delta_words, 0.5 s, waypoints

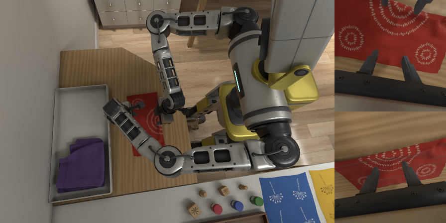R 25 838 252, -29 96 -5, 16 0 -99, 52. L -84 838 234, 29 96 5, 16 0 -99, 52. Base. Camera 1688, 8 94 32, 100 -8 0

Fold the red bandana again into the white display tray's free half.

R left 1 down 34 away 1 L left 2 down 34 away 2 tipaway 0 B500500500
